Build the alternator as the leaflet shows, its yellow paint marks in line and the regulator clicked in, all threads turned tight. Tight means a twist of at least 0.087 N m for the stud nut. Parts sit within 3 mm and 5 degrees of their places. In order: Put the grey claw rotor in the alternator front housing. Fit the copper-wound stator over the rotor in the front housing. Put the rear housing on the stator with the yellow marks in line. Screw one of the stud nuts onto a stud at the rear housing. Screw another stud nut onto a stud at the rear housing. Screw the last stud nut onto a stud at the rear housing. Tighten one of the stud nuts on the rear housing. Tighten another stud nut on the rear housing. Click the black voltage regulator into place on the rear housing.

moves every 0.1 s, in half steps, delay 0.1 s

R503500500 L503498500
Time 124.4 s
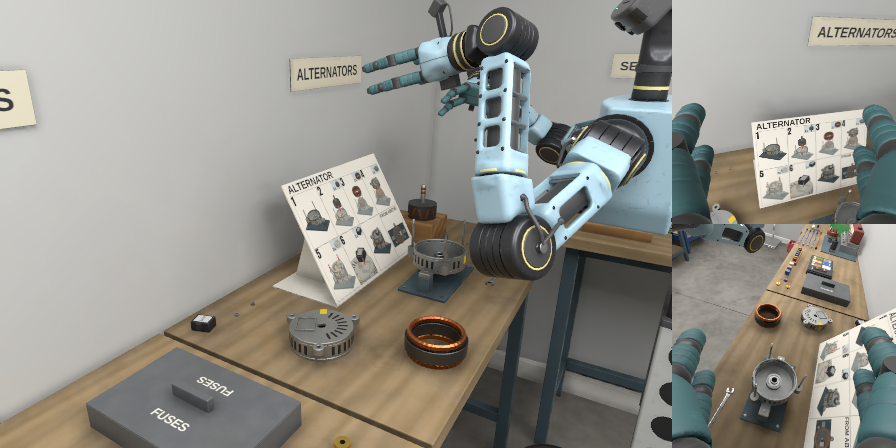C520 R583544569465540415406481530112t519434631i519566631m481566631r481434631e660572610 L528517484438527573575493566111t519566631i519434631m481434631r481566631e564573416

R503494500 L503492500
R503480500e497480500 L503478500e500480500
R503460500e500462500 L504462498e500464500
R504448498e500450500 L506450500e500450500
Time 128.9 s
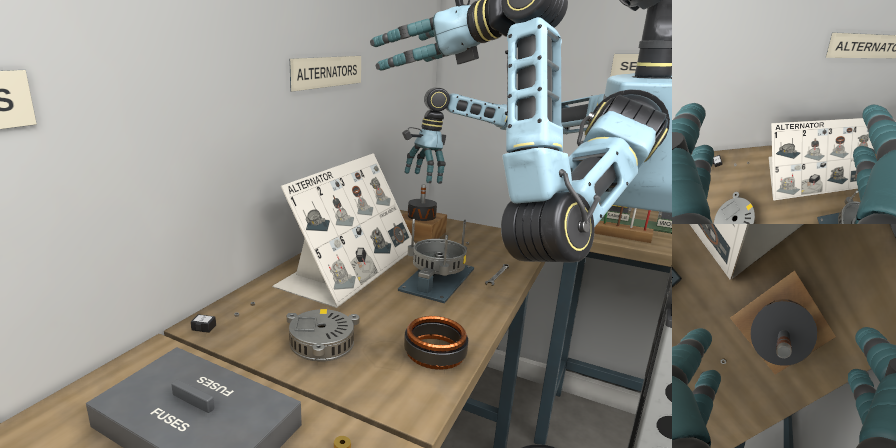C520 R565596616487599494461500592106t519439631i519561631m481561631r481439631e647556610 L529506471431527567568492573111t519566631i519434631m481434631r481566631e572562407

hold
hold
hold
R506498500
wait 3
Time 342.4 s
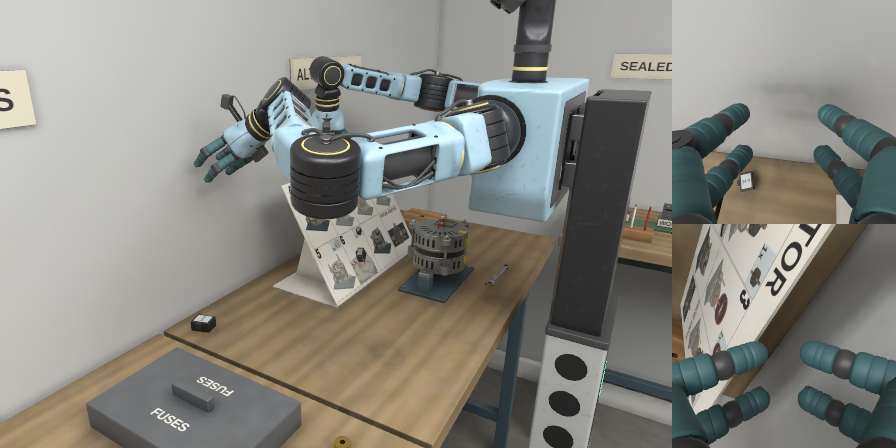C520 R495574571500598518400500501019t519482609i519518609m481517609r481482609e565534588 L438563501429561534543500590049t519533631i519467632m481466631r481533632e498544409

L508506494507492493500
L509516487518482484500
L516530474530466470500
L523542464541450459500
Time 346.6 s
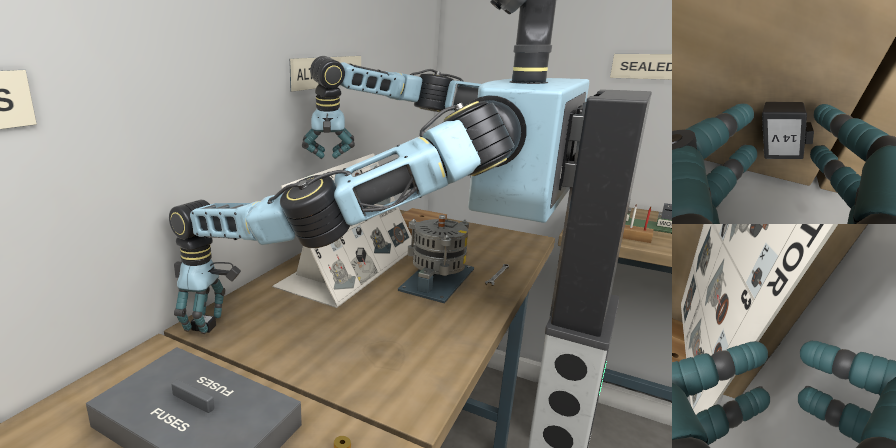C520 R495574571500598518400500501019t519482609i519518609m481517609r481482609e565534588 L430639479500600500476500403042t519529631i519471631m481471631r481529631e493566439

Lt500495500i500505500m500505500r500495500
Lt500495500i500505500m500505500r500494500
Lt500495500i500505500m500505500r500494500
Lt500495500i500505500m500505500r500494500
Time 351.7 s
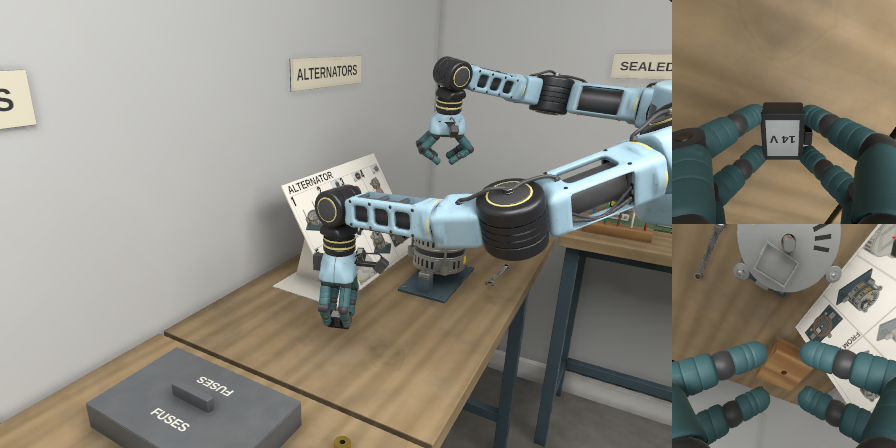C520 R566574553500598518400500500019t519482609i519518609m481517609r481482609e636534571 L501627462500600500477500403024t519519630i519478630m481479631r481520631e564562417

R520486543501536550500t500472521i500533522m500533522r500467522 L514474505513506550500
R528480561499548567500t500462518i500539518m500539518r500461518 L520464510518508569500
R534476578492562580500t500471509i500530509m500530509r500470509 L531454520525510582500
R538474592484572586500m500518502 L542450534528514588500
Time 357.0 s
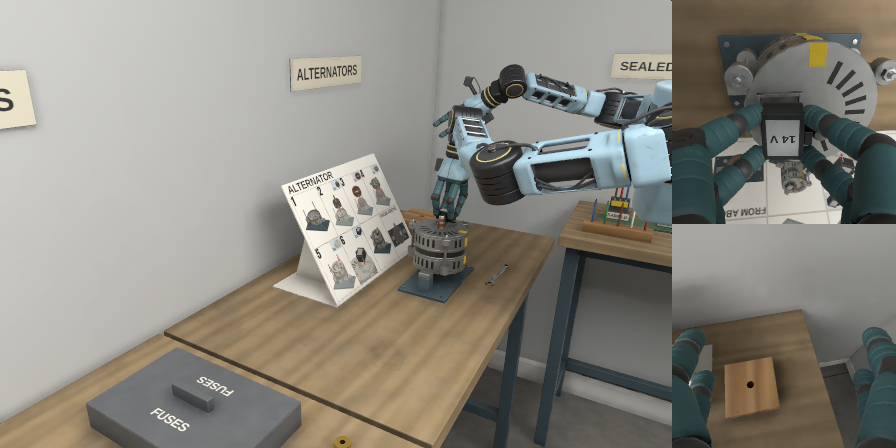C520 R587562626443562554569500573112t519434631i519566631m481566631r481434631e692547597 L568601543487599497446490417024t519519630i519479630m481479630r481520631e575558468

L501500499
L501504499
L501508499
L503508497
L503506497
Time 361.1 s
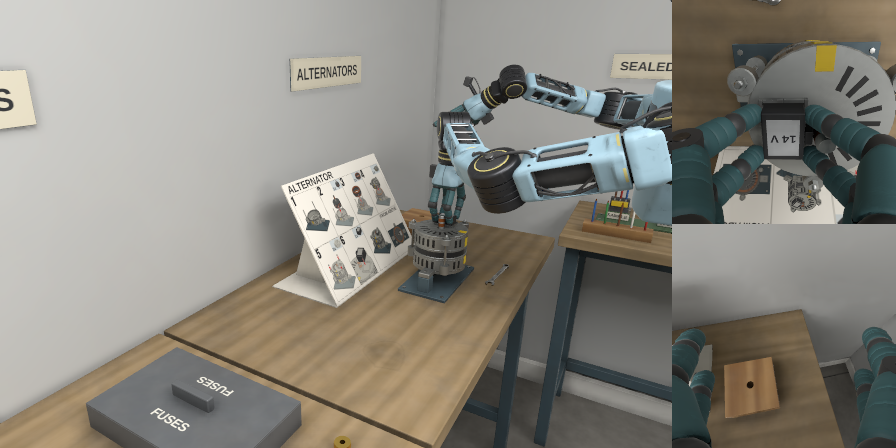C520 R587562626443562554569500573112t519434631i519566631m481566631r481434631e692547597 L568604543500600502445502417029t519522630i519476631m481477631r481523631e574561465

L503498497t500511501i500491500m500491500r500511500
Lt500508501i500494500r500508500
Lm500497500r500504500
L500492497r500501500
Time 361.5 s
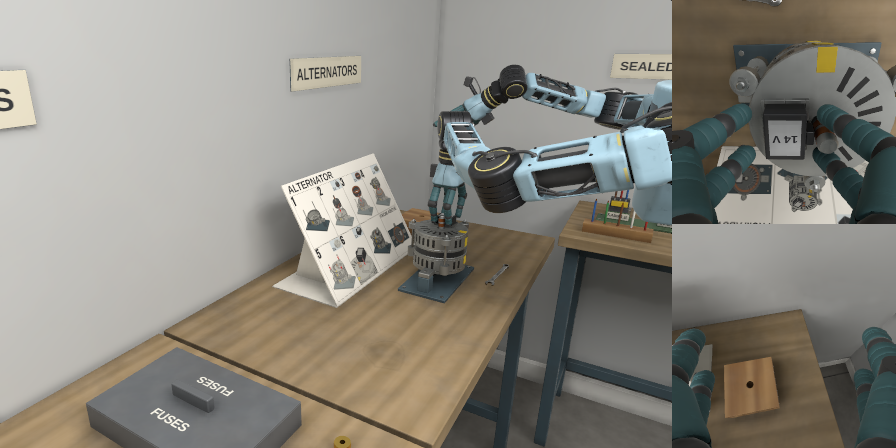C520 R587562626443562554569500573112t519434631i519566631m481566631r481434631e692547597 L568604543500600502445502417047t519532631i519468631m481468631r481532631e574561466

L501476496
L498454493503504503500t500511500i500489500m500489500r500511500
L492428488507510507500t500523500i500477500m500477500r500523500
L478416474519526520500t500529501i500468500m500468500r500532500
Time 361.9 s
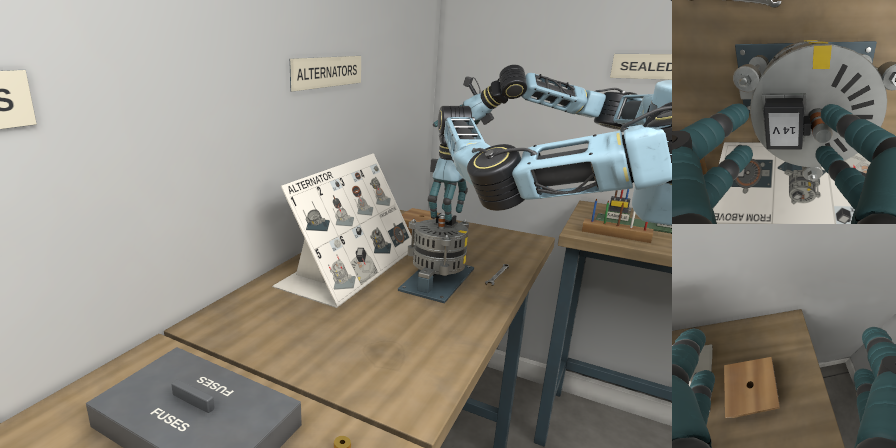C520 R587562626443562554569500573112t519434631i519566631m481566631r481434631e692547597 L568599542499600503444502417059t519538631i519463631m481463631r481537631e573560465

L457424452533550541500t500520501
L438438435542570563500t500512499m500485499
L427450422541582576500t500505499
L424454417531584585500i500498500
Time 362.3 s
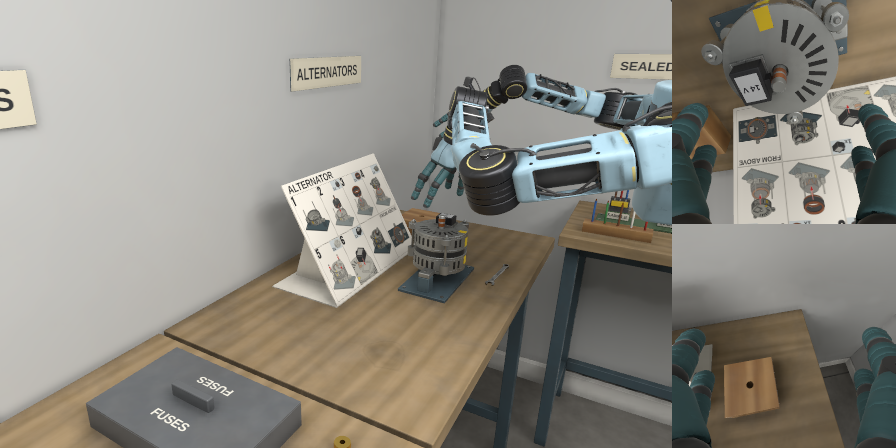C520 R587562626443562554568500573112t519434631i519566631m481566631r481434631e692547597 L557586534474592530418496443111t519565631i519435631m481435631r481566631e563558444

L421454414512584590500
L416454414493582591500
L410454412470580589500
L403456411448578583500
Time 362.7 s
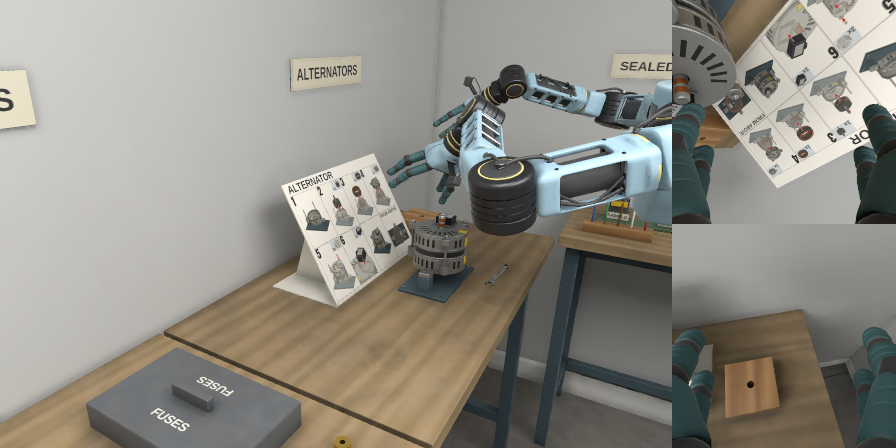C520 R587562626443562554568500573112t519434631i519566631m481566631r481434631e692547597 L542577520451571550414450487111t519566631i519434631m481434631r481566631e561554418

L401458409432574576500
L398460409422570573500
L400462411418568569500
L401462409415568566500
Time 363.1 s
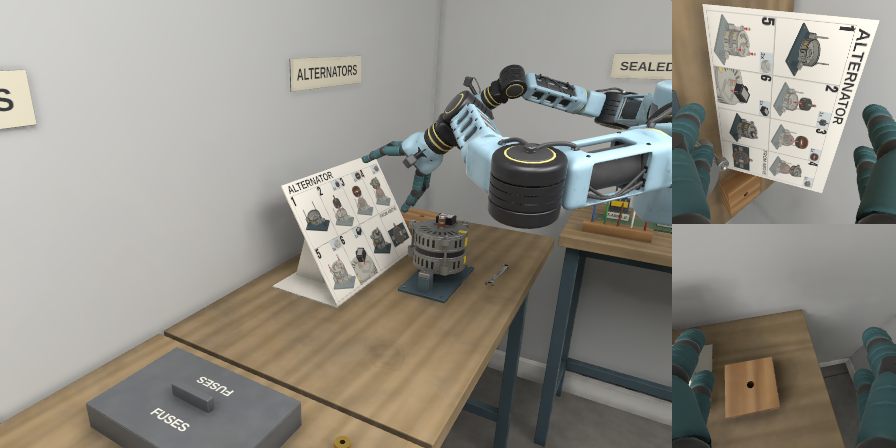C520 R586562626443562554568500573112t519434631i519566631m481566631r481434631e692547597 L527571507442568546444426538111t519566631i519434631m481434631r481566631e563547407

L401466409412568563500
L403468411412566560500
L406472413410562556500e511472470
L412476422416558550500
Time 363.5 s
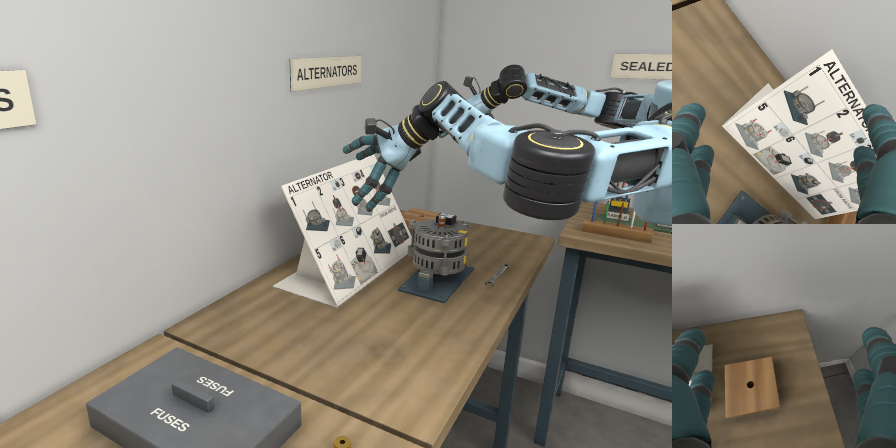C520 R586562626443562554569500573112t519434631i519566631m481566631r481434631e692547597 L507565490433565535500453588111t519566631i519434631m481434631r481566631e566540398

L423480430425550543500
L440486445441540535500
L457488458456528525500
L472492471471518517500
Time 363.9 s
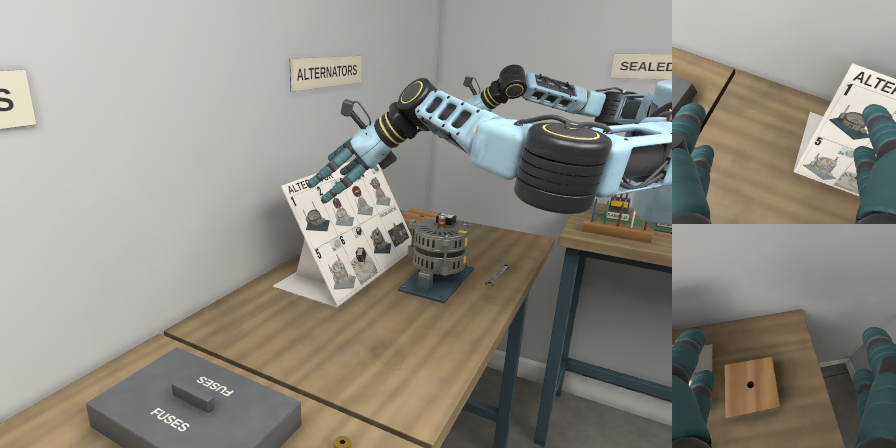C520 R586562626443562554569500573112t519434631i519566631m481566631r481434631e692547597 L496563480428563529529489595111t519566631i519434631m481434631r481566631e568538395

L487496485483510509500
L495498493
hold
hold
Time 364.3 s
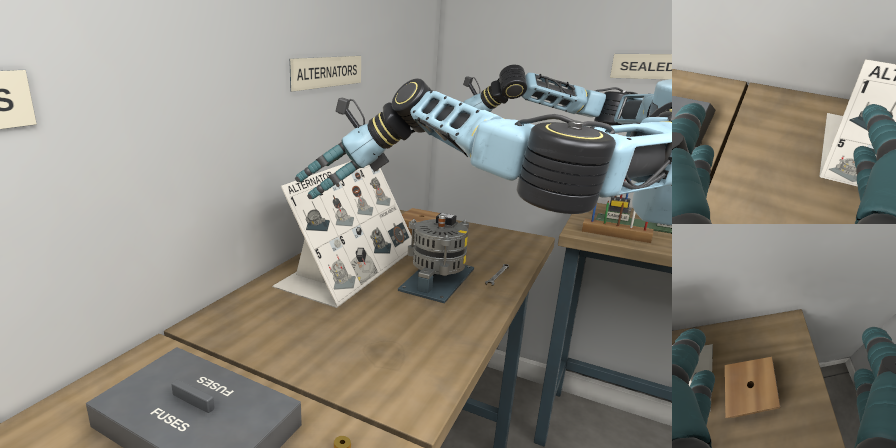C520 R586562626443562554569500573112t519434631i519566631m481566631r481434631e692547597 L493562478426561527535501594111t519566631i519434631m481434631r481566631e568538394

hold
hold
hold
L504498501
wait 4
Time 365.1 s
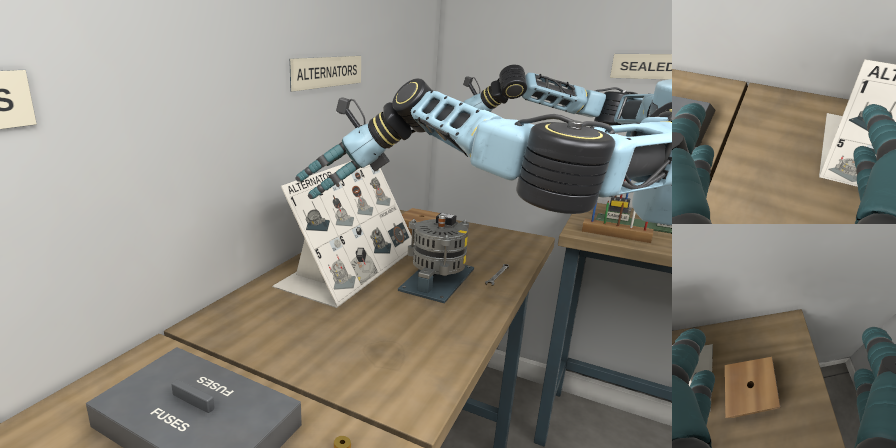C520 R586562626443562554569500573112t519434631i519566631m481566631r481434631e692547597 L494562478426561527535500594111t519566631i519434631m481434631r481566631e568538394

hold
hold
hold
hold
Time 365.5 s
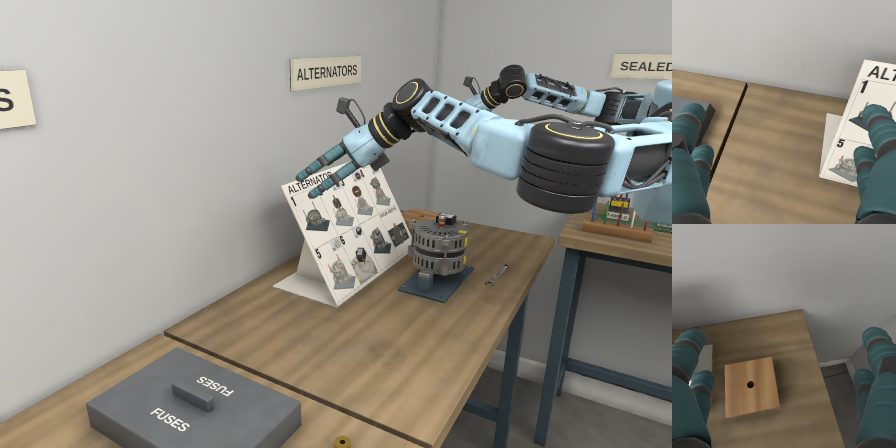C520 R586562626443562554569500573112t519434631i519566631m481566631r481434631e692547597 L494562478426561527535500594111t519566631i519434631m481434631r481566631e568538394

hold
hold
hold
hold
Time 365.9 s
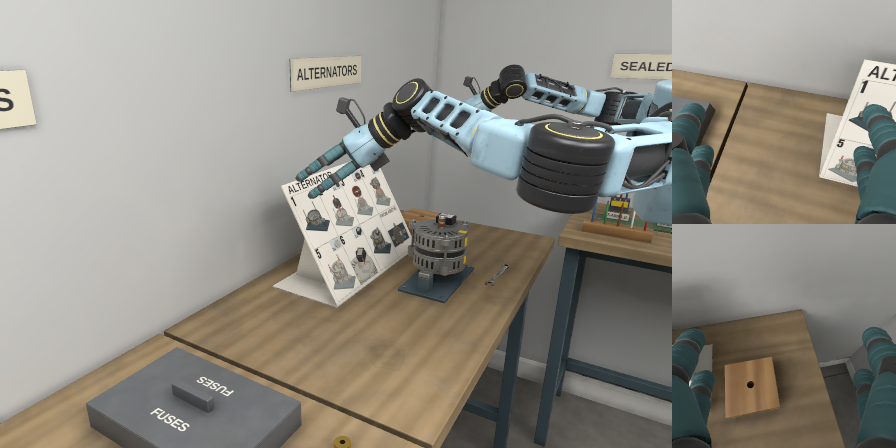C520 R586562626443562554569500573112t519434631i519566631m481566631r481434631e692547597 L494562478426561527535500594111t519566631i519434631m481434631r481566631e568538394

done
